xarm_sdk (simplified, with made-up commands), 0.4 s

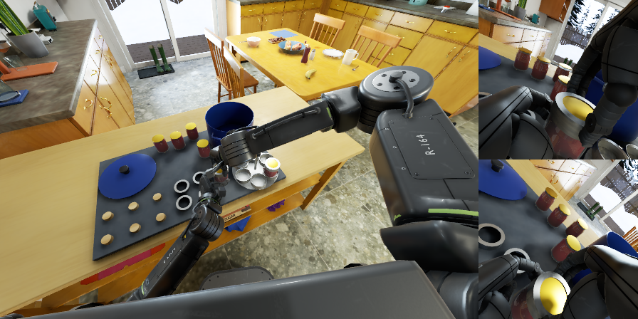R 455 15 126, -2 0 -100, 89 45 -2, 49, tips 12 9 104, 21 71 105, 6 70 105, -8 36 47, -19 35 42. L 453 19 83, 66 -60 -46, -67 -74 0, 48, tips 11 -8 105, 20 -69 105, 5 -69 106, -8 -34 49, -18 -33 45. Base. Camera 128 -10 583, 61 -7 -79, -12 -99 0
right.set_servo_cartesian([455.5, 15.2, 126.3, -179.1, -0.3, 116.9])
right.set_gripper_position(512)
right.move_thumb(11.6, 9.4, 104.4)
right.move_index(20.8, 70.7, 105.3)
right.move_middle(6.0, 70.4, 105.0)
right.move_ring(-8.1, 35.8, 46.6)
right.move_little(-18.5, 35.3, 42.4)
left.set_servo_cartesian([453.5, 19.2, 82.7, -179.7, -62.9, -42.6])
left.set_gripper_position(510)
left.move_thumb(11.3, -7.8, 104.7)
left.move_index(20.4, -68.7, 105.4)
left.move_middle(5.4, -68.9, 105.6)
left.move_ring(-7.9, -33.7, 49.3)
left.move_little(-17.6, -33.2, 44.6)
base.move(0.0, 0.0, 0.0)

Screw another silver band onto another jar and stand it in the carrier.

right.set_servo_cartesian([456.6, 15.1, 127.7, -180.2, -0.3, 100.4])
right.set_gripper_position(355)
right.move_thumb(16.3, 46.4, 93.4)
right.move_index(17.8, 50.6, 102.3)
right.move_middle(5.1, 51.5, 100.0)
right.move_ring(-8.2, 35.8, 46.4)
right.move_little(-18.2, 35.3, 42.5)
left.set_servo_cartesian([452.3, 18.9, 83.1, -179.7, -62.9, -33.1])
left.set_gripper_position(343)
left.move_thumb(15.1, -32.1, 100.6)
left.move_index(19.3, -58.4, 104.4)
left.move_middle(4.6, -56.4, 103.0)
left.move_ring(-8.9, -34.5, 48.8)
left.move_little(-17.4, -33.2, 45.1)
base.move(0.0, -0.1, 0.0)
